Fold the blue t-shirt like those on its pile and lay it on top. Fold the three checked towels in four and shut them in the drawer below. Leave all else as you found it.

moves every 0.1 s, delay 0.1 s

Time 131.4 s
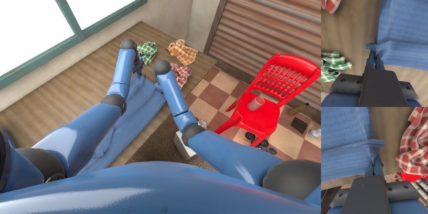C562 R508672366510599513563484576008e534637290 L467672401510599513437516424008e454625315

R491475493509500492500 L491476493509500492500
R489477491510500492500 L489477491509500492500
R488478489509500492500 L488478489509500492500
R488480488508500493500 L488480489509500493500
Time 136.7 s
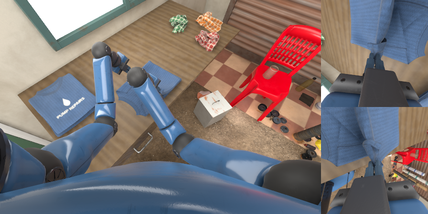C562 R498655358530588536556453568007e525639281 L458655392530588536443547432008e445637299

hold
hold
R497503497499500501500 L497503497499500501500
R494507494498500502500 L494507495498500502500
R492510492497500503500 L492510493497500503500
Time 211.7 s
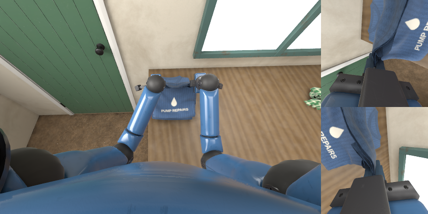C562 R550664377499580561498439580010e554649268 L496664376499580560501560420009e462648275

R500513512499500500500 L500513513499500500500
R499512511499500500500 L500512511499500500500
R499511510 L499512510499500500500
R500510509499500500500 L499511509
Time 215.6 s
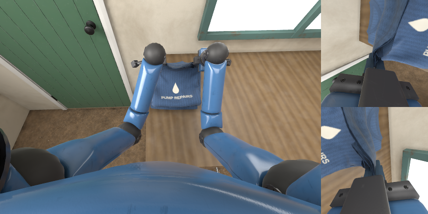C562 R550635384499581559498441581010e554640290 L496634383499581559502559419009e470638294

hold
hold
R500500500
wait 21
R500503503499500500500 L500503503499500500500
R499507507498500500500 L500507507498500500500
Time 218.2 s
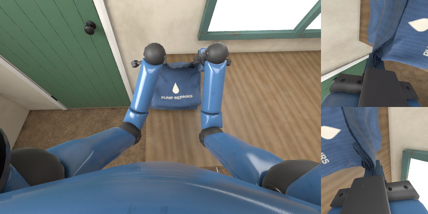C562 R550635385499581559498441581010e554640290 L496635384498581558501558419009e470638294

R499509510498500500500 L500509510498500499500
R499510511498500500500 L500510511498500499500
R500511512497500500500 L499511512497500500500
R500512513497500500500 L499512513497500500500
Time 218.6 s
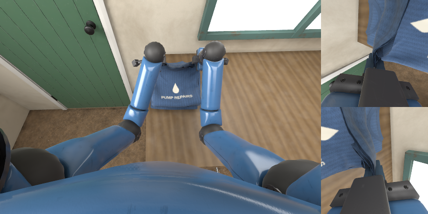C562 R550640390499583556498444583010e553638293 L496640389499583555502555417009e469636296

R500513514497500500500 L499514513497500500500
R499515514496500500500 L499514513497500500500
R499515514496500500500 L499515514496500500500
R499515514496500500500 L500516515496500500500
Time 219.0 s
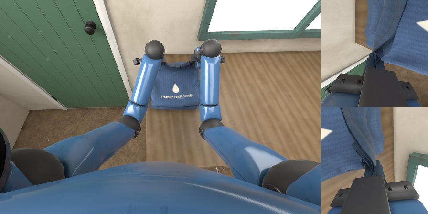C562 R550647396499586551498449586010e553636297 L496647395499586551502551414009e469634300

R500515515497500500500 L500516514497500499500
R500516514497501500500 L499516514497500499500
R499516514496501500500 L499516513496500500500
R499516513496500500500 L500515513496500500500
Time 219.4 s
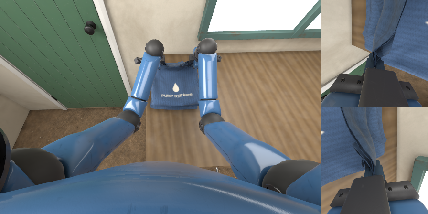C562 R549654403499589546499454589010e553632302 L496654401499589546502546411009e469631305

R500516512496500500500 L499516512496500500500
R500515511495500500500 L499515512495500500500
R499514510495500500500 L500514511495500500500
R500513510496500499500 L500513509496500500500
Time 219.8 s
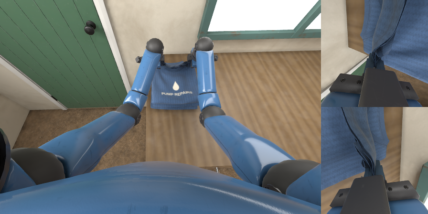C562 R549661408499592540499460592010e553627307 L495661407499592540502540408009e470626310

R500512508497500499500 L500512508497500500500
R499511507497500500500 L499511507497500500500
R500510506497500500500 L499510506497500499500
R500508505497500500500 L500508505497500499500
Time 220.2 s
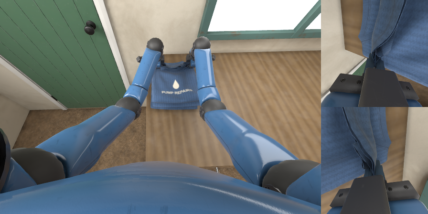C562 R549666411500594535498465594010e553622312 L495666410500594535502535407009e470621314

L500505503
R500502501
hold
hold
hold
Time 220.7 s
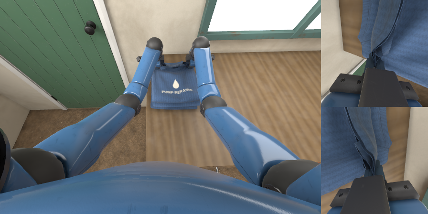C562 R549667412499594534498466594010e553621313 L495667411500594534503534406009e470620316

R500500502 L500501501500500501510
R500499503500500500510 L500499503
R500498505500500500509 L500498504
R500498506500500500518 L500499505500500500519
R500498506 L500499505
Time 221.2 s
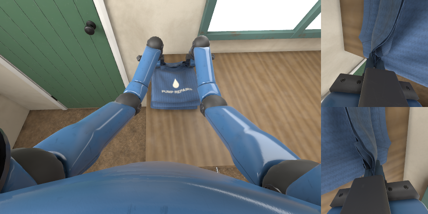C562 R549666414499594534498466594020e553619315 L495666412499594534502534406016e470618317

R500498505500500500514 L500498505500500500511
R500498505501500500500 L500498505
R500498505502500500500 L500499506501500500500
R500500506502500500500 L500499507503500500500
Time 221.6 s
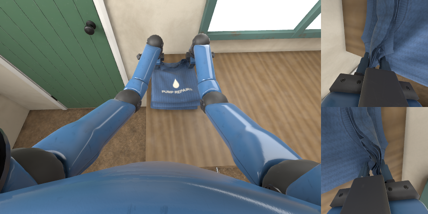C562 R549666416499594534498466594034e553617316 L495666414499594534502534406034e471616319

R499500508503500500500 L500499508504500500500
R499500509504500500500 L500500509503500500500
R500500510504500500500 L500500510503500500500
R500499510503500500500 L499499509504500500500
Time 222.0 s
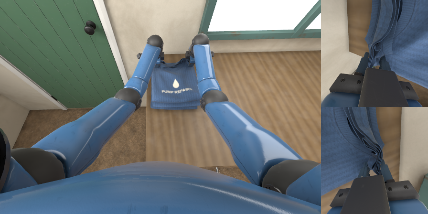C562 R549666419499592539498461592034e553616317 L495666418499592538502538408034e471614320

R500499509503500500500 L499500509504500500500
R499500509504500500500 L499500510504500500500
R499501510504500500500 L500500510503500500500
R500500511503500500500 L500500511503500500500
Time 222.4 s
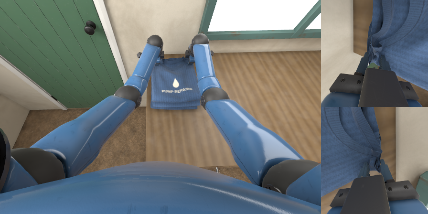C562 R549666424499590543498457590034e553614319 L495666422499590543502543410034e471613321

R500500510503500500500 L500500511504500500500
R500500506 L499501506
R500500502
hold
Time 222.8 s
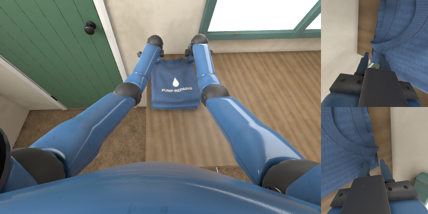C562 R549666427499589546498454589034e552612320 L495666426499588547502547412034e471611322

hold
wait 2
L500501501
R500501501
hold
